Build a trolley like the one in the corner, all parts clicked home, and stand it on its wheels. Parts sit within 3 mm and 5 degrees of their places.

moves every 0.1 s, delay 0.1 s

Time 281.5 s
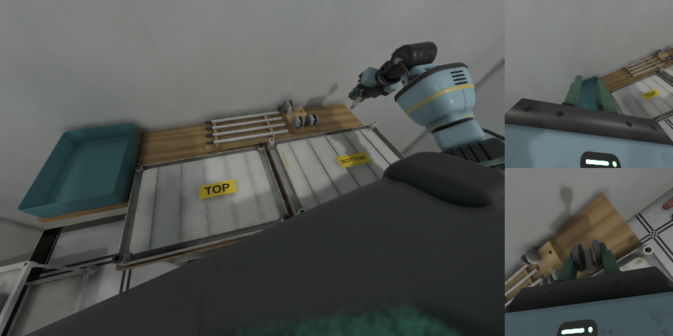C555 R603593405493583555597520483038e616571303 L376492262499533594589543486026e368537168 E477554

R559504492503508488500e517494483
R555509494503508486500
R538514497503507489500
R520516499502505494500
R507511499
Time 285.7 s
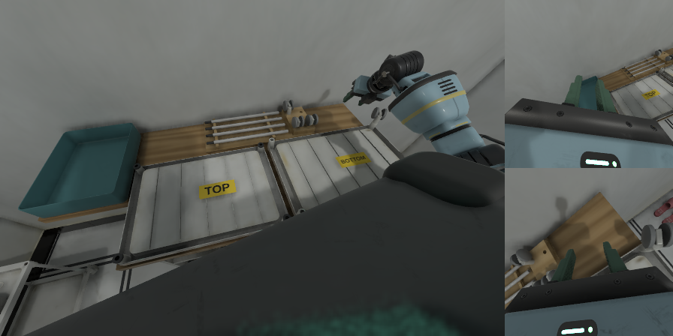C555 R594597404497581558598514485052e616574301 L376492262499533594589543486026e368538168 E477554

R440503512500491501500
R440503511500490499500
R441503511500489497500
R442505511500489495500
R443509511501487491500
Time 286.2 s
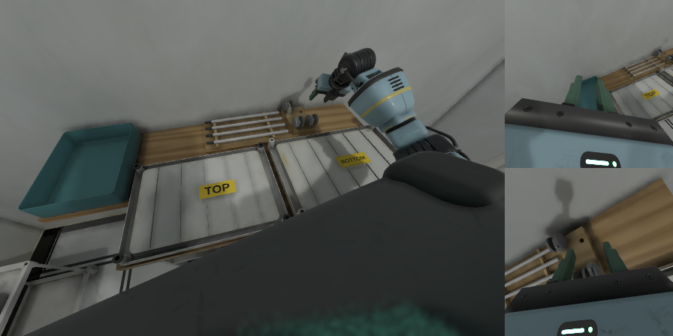C555 R562599411487582556599514502052e598577313 L376492262499533594589543486026e368538168 E477554

R449512511501486489500
R466516512500489492500
R484518512500493496500
R496512507
R499504502
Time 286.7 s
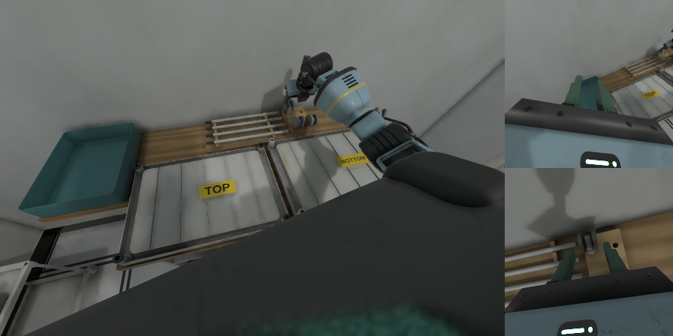C555 R540606417488584554597500523052e581576320 L376492262499533594589543486026e368538168 E477554

hold
hold
hold
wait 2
R499511507499500500500
R497522514
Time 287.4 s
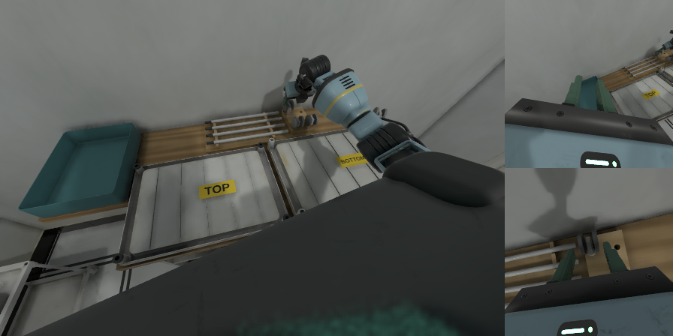C555 R540607418487583554597500523052e580577320 L376492262499533594589543486026e368538168 E477554

R496526516
R497522514
R498513508
R499505503500500500460
R500501501500500500460
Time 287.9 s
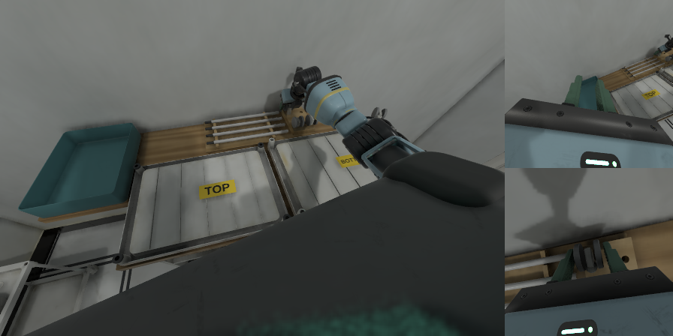C555 R538618424487584553597500523052e571575323 L376492262499533594589543486026e368538168 E477554

R500500500500500500460
R500501500500500500490
R500501500500500500490
R500501500500500500490
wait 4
R500490500
R501478499
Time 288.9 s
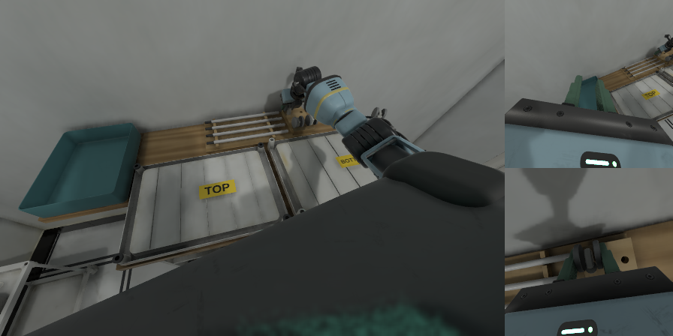C555 R538618424487584553597500523038e571575323 L376492262499533594589543486026e368538168 E477554

R507466493500499504500e516498498
R515462486499497507500e529502493
R525463478499496510500e542504488
R532468472499497511500e548506481
R538471467500497510500
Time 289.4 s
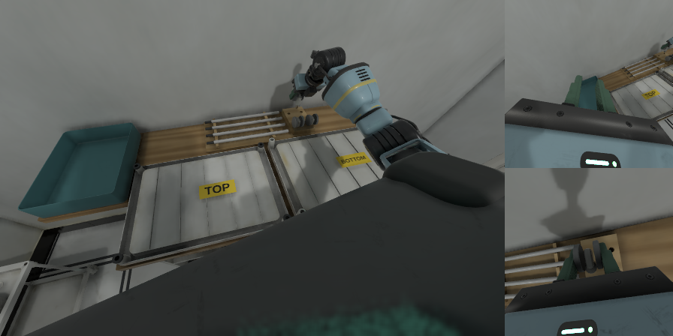C555 R546599417476582552596511527038e583575320 L376492262499533594589543486026e368538168 E477554

R539476465500496509500
R541480463500496508500
R541483462500497507500
R541487463500498505500e544494464
R541489463500498504500e540492463
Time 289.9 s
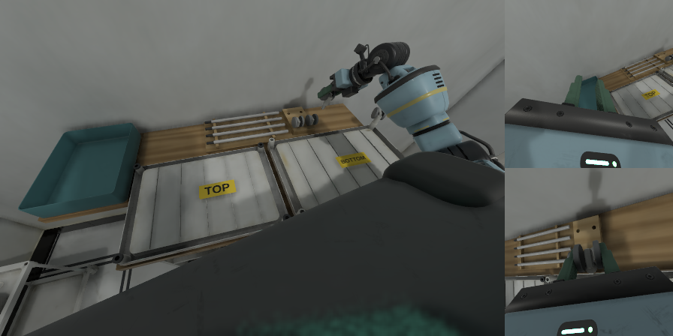C555 R568588398462577551591524532038e611575305 L376492262499533594589543486026e368538168 E477554

R539491465500497503500e536492462
R537493466e528496465
R537494466500498500500e519506466
R539496464501498500500e511515466
R542499461501498499500e506521466
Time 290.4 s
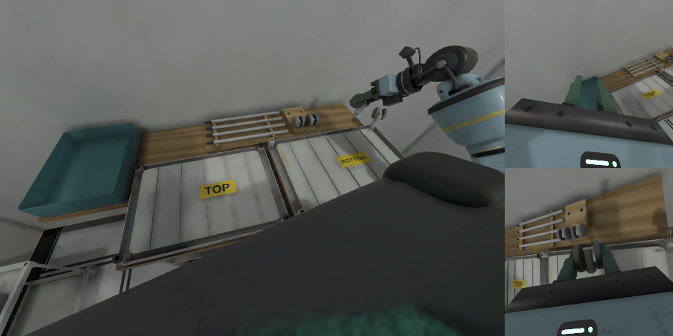C555 R588583379457576550589526537038e628574285 L376492262499533594589543486026e368537168 E477554

R544500460501498498500e502522467
R544502459500498497500e500520470
R544503459500498496500
R543507459500498495500
R543508459501498494500
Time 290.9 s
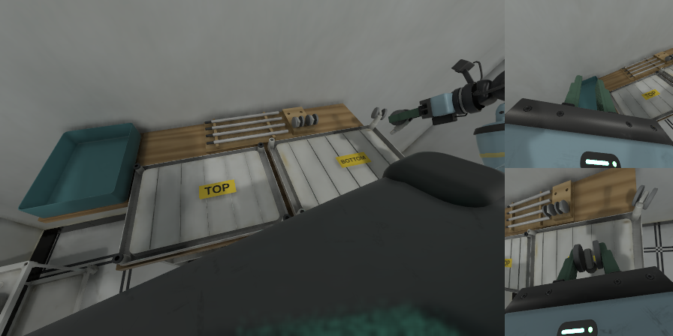C555 R611584358459577550589521541038e630585268 L376492262499533594589543486026e368538168 E477554

R544511459501498493500e502507465
R544513459501498492500e504502461
R543516459501498491500
R540520461501497491500e498502462
R532523469501498492500e499498464
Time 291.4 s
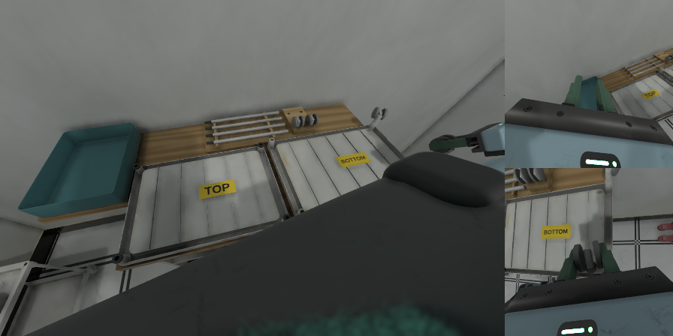C555 R635591336469580551589506545038e630589249 L376492262499533594589543486026e368537168 E477554

R520523481500499495500
R509518491500499497500
R503509497
hold
R500500500
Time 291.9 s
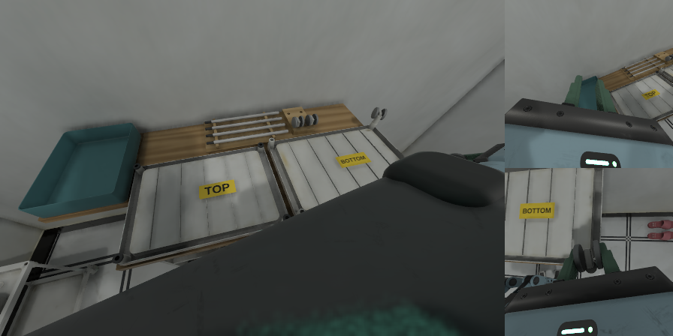C555 R643599329474582551588500547038e629590238 L376492262499533594589543486026e368538168 E477554

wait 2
R499506501501500501500
R499511502
R500513502
R500512501
R499512500
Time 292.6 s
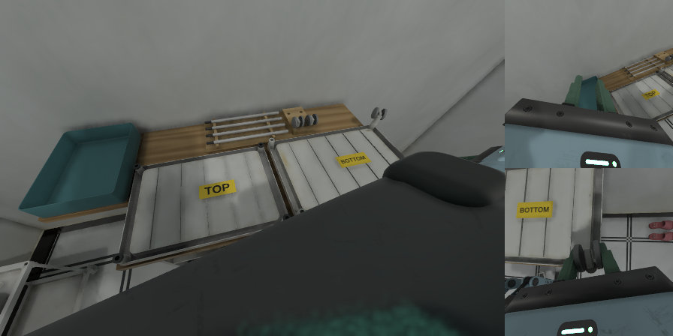C555 R642603330473581551588500547038e628591237 L376492262499533594589543486026e368538168 E477554

R499512499
R500514499
R500516500
R500518500
R500519500
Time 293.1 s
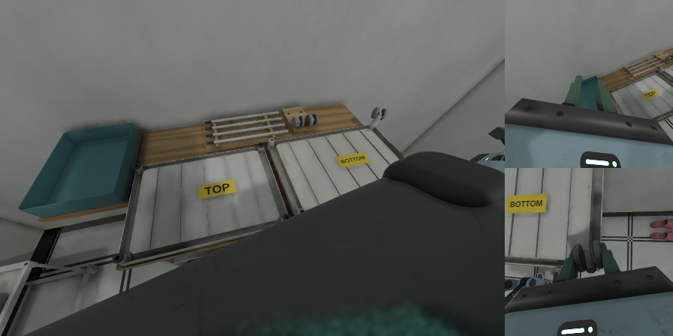C555 R642611330473581552588500547038e626593236 L376492262499533594589543486026e368538168 E477554

R500518500
R500518500500500501500
hold
hold
R500510500
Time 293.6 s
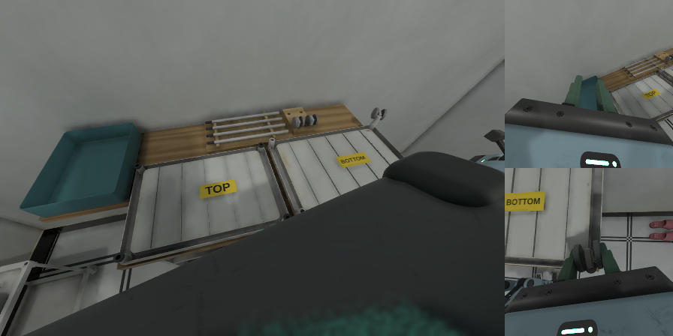C555 R643612330474581552588499547038e627594236 L376492262499533594589543486026e368538169 E477554

R500503500500500500514
R500502501
R500501501
hold
R500497499
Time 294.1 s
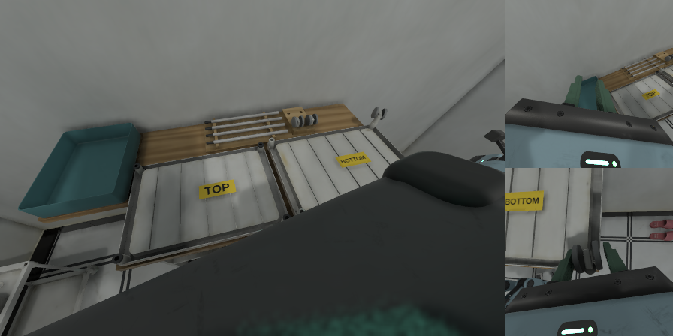C555 R642612330474581552588499547052e626594235 L376492262499533594589543486026e368538168 E477554

R502489496
R503478493e504495501
R505470491
R502468492500501501500
R488473503497509506500
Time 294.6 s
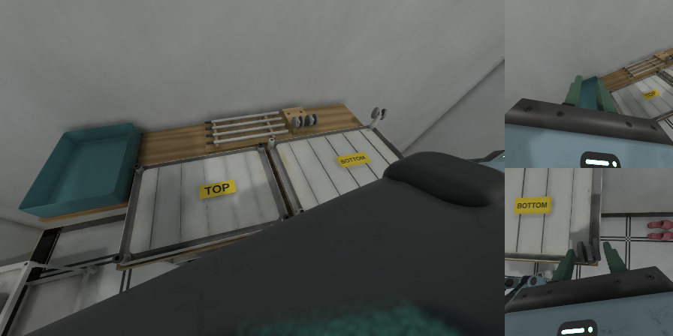C555 R644602327474581552589499547052e627592235 L376492262499533594589543486026e368538168 E477554

R472481515494516512496
R458491525493518514500
R449497531494518514497
R445500532494517513500
R445501531494515513497
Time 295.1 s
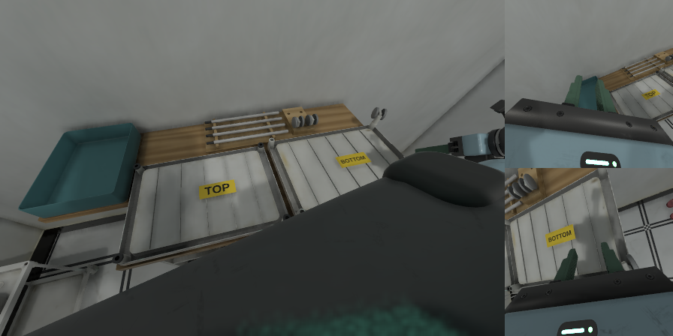C555 R624595337471581551596523519045e629591242 L376492262499533594589543486026e368538168 E477554

R445502530493514512500e498502531
R444502530492514512500
R444502530492514512500
R444503528491514511495
R444504527490514511500
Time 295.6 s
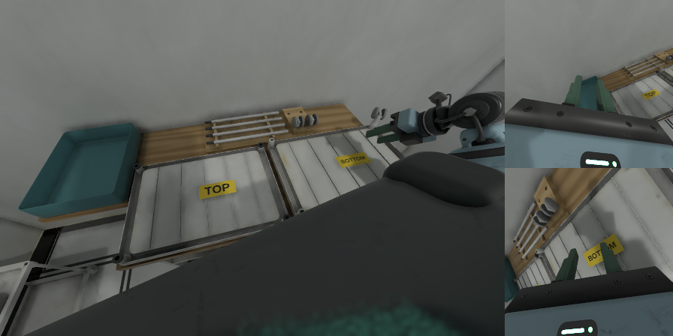C555 R593596353466581547589544489037e628590259 L376492262499533594589543486026e368538168 E477554

R444504527490514510500
R445504525489514509500
R448504523489513509495e484492544
R449504521488513509500e475500544
R448505520488513508500e466506543
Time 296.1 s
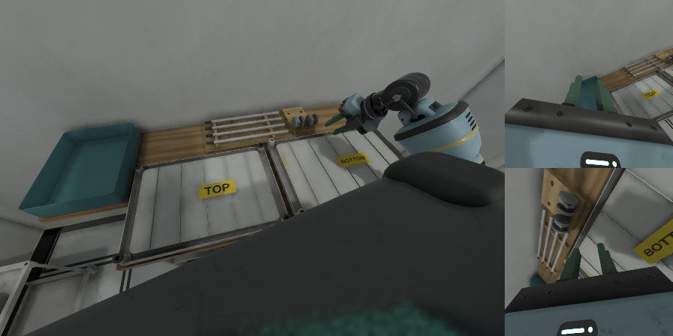C555 R563598365462584539574553457032e624584283 L376492262499533594589543486026e368538168 E477554

R446506520487514507497e457511542
R444506520485515507500
R441508518484516507500
R440510517483518506500
R443515515482519505500
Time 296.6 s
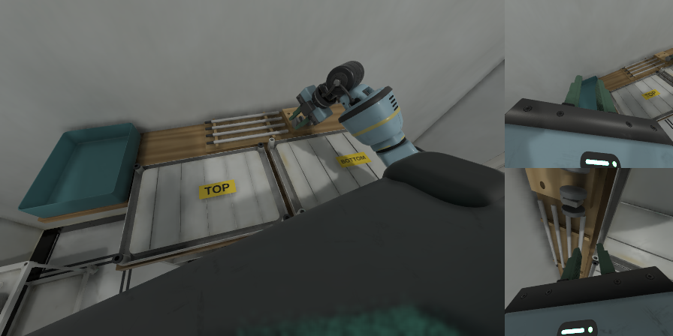C555 R533602375460588525550544425029e599588305 L376492262499533594589543486026e368537168 E477554

R445521513481520505500
R455525509485517504497
R470526505491511503500
R486520503496506502500
R496510502
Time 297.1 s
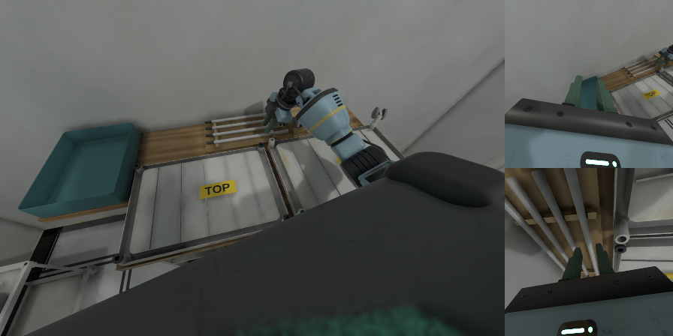C555 R510614381459591512523523406026e574590314 L376492262499533594589543486026e368537168 E477554

hold
hold
hold
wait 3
R497509501500500501500
R493519503
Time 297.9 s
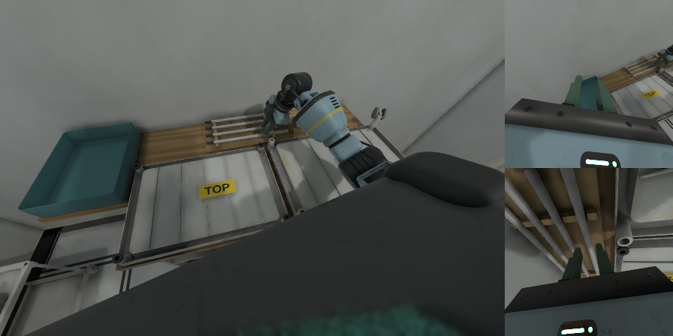C555 R509615381459590512522523405026e572591313 L376492262499533594589543486026e368537168 E477554

R491523503500501501500
R491519503
R494512501500500500500
R497505500500500500474
hold
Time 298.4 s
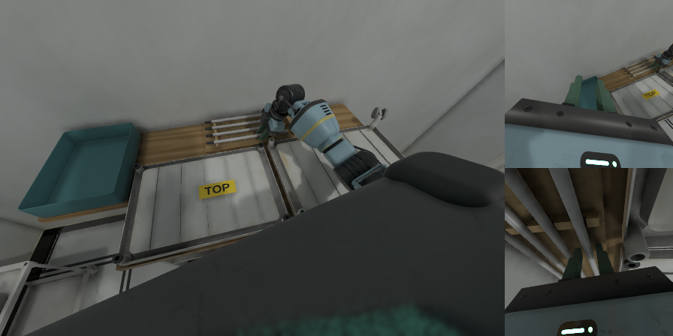C555 R506625382458590512521523405026e569593312 L376492262499533594589543486026e368537168 E477554

hold
hold
hold
hold
R500490500501498500500
R498478499504495500500
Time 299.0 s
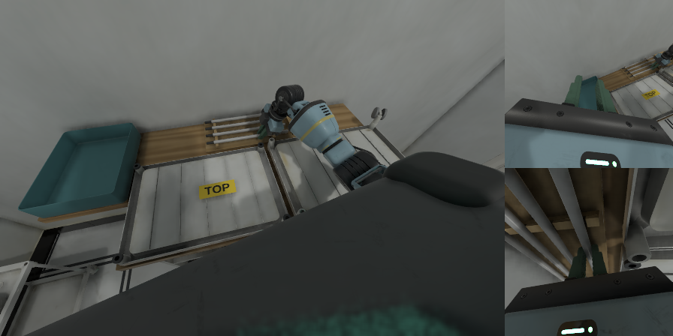C555 R505625382458590513521523405012e569593312 L376492262499533594589543486026e368537168 E477554

R488469496511489500500e500497502
R477466492516483499500e498499500
R467464487519481500500
R460463484520480500500
R456464482520479500500
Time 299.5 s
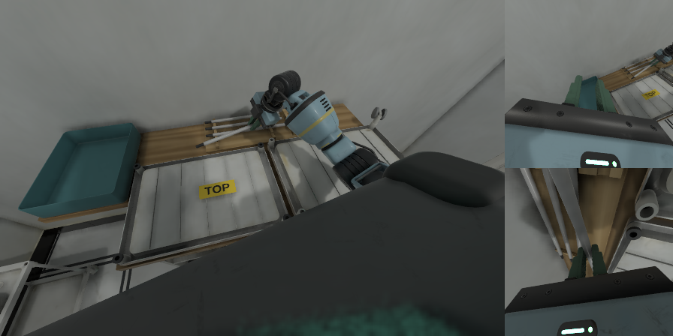C555 R494607378453585524544546423012e569592313 L376492262499533594589543486026e368538168 E477554

R454465482520479501500
R452466481520480501500
R451466480520480501500
R450466480521481500500
R450468481521481500500
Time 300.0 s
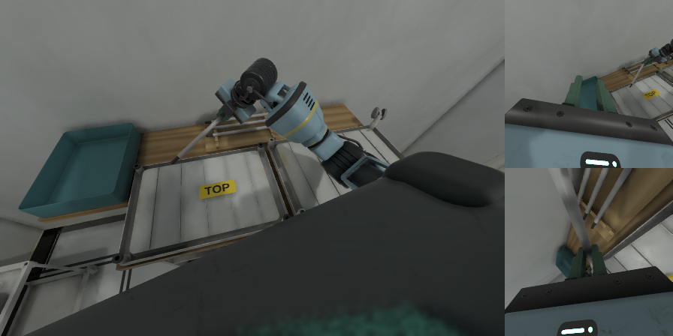C555 R469588367442573535566568467012e560588316 L376492262499533594589543486026e368538168 E477554

R450469481521481500500
R451469481521481500500
R451470481521481500500
R452472481521481500500
R452473481521481499500
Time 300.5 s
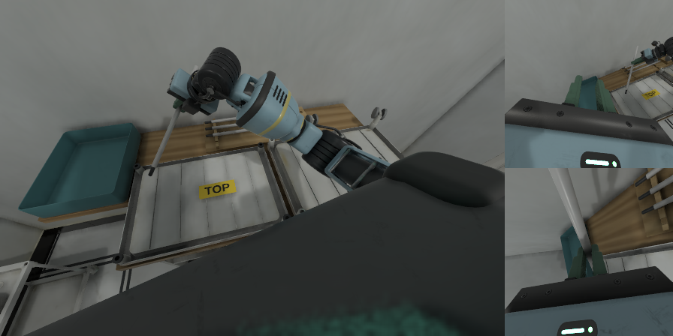C555 R442572356428558538568570521012e546581319 L376492262499533594589543486026e368538168 E477554

R453474482521482499500
R454476482522482499500
R455478483522482499500
R457480484521482499500
R459482485521482498500
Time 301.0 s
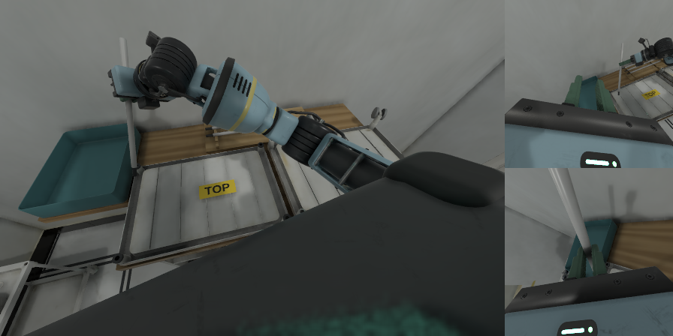C555 R416559346417545533554550568012e531570319 L376492262499533594589543486026e368538168 E477554

R461485485522481497500
R464489486522482497500
R469495488521482497500
R475500491520482498500
R485507495515486498500
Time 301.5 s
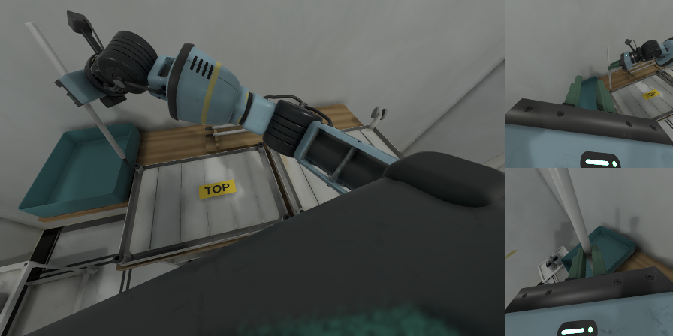C555 R397553338410538520527513595012e519559316 L376492262499533594589543486026e368538168 E477554

R493512497510491499500
R498509499505496500500
hold
hold
hold
hold
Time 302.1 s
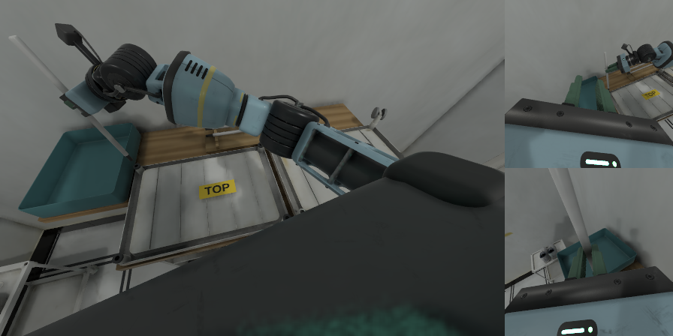C555 R394556337408536515516500599012e517558315 L376492262499533594589543486026e368538168 E477554

R501506500
R501512500499500500500
R501514500
R500512500
R500511500
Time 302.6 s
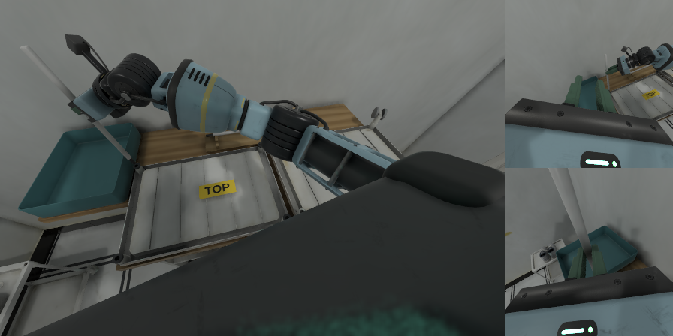C555 R394561337408537515516501599012e517560315 L376492262499533594589543486026e368538168 E477554

R500511499
R500513500
R500515500
R500516500
R500515500
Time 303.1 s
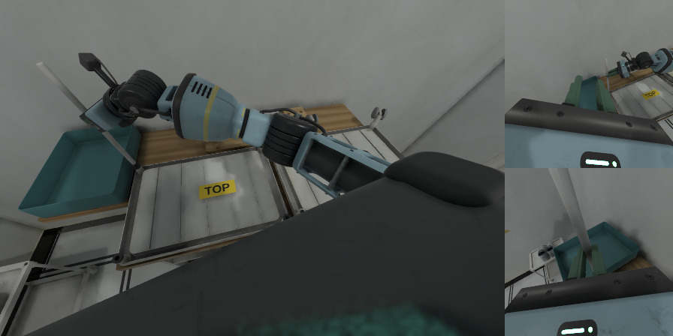C555 R394568337408537515516501599012e518564314 L376492262499533594589543486026e368538168 E477554

R500514500
R500512500
R500515500
R500518501
R499518502498500498500
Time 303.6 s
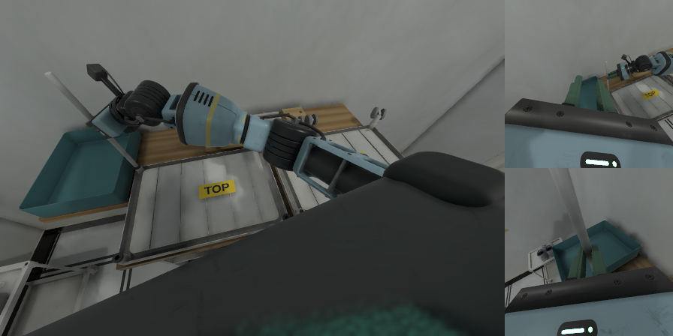C555 R394571337407535515516500599012e518567314 L376492262499533594589543486026e367538169 E477554

hold
hold
R500509501499500498500
R500503500500500499520
R500501500
hold
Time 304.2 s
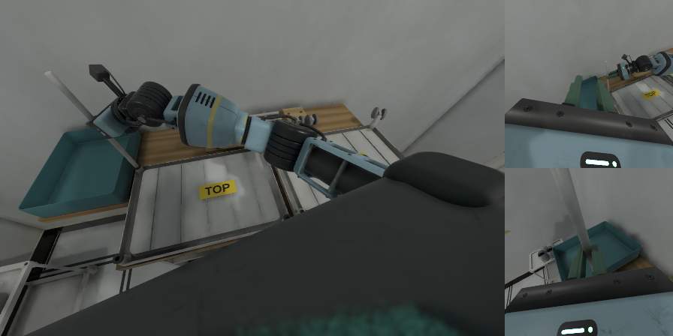C555 R394571337407534515516501599013e519568314 L376492262499533594589543486026e368538168 E477554

hold
R502499499
R510496498
R521493498498501500500
R531494503491505501500
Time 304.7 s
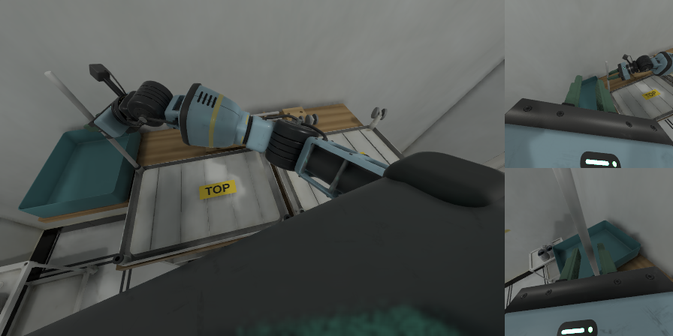C555 R396570336407534515516501599032e521568315 L376492262499533594589543486026e368538168 E477554

R538497509484509502500
R544502518478511502500
R549506526474512502500
R552510530473513501500e540513506
R552513531474513500497e539509505
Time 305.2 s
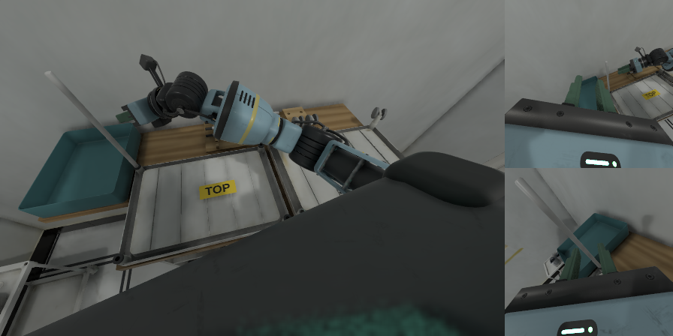C555 R418570343409537518531532590032e538577319 L376492262499533594589543486026e368538168 E477554

R551514530475514499500
R550516529475515499500
R550518529476516498500
R548519528477517497500
R547519527477518496500
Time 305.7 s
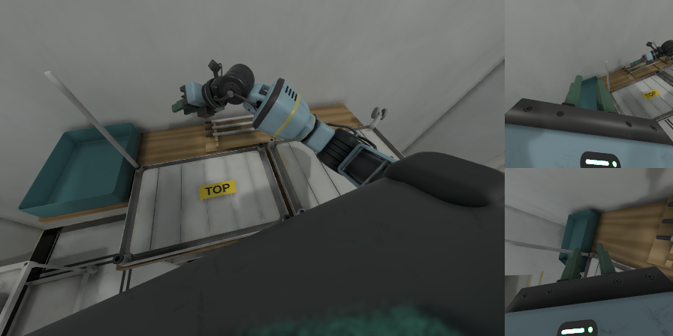C555 R446578360415549522552566554029e557581320 L376492262499533594589543486026e368538168 E477554

R545519525478519496500
R544519523479520496500
R542519521480520497500
R540520520481521497500
R538521519481521496497
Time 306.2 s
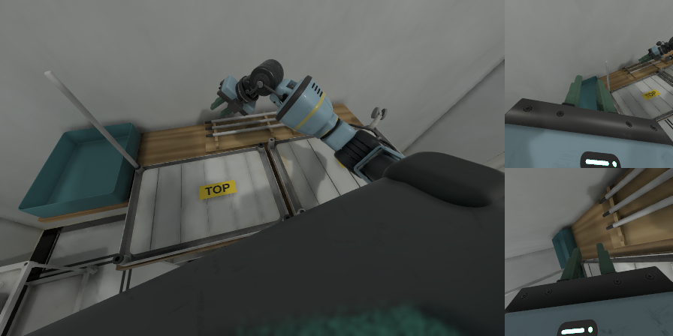C555 R470588374428564527567574502029e569582320 L376492262499533594589543486026e368538168 E477554

R537520517481522497500
R534519515482523498500
R532520514483523498500
R530520513483523498500
R527521511483523499500
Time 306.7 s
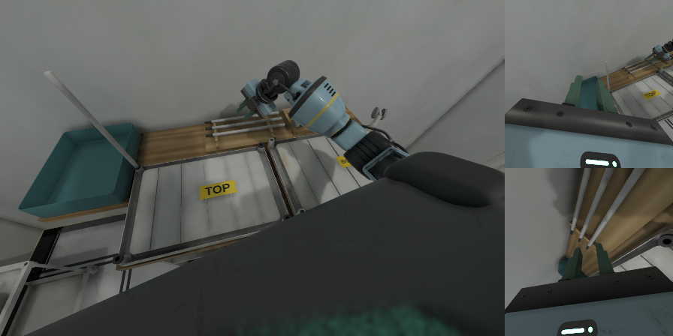C555 R489599383443577529560563450026e574582319 L376492262499533594589543486026e368538168 E477554

R524521509483524499500
R520522508483524500500
R514522507485522501500
R505522505488516500500
R498519504492510500500
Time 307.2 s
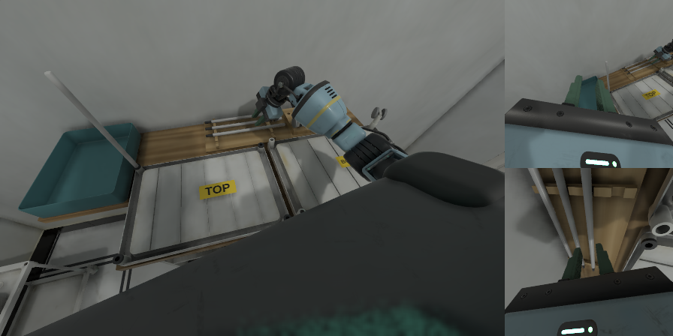C555 R501611388455586524530540413026e574583318 L376492262499533594589543486026e368538168 E477554

R496510502496505500500
R499503501
hold
hold
hold
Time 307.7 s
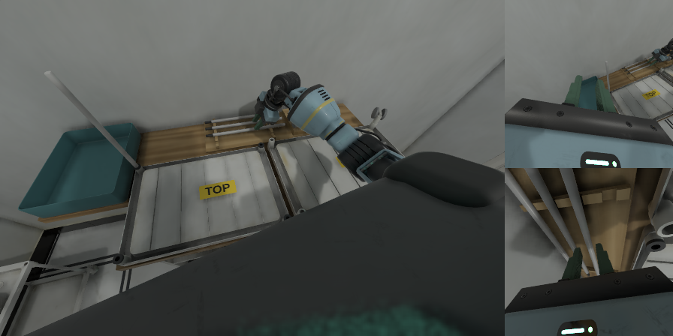C555 R501616389457588522521533408026e570584318 L376492262499533594589543486026e368537168 E477554

R495509502
R491518504501500501500
R490521505
R492519505
R494511503
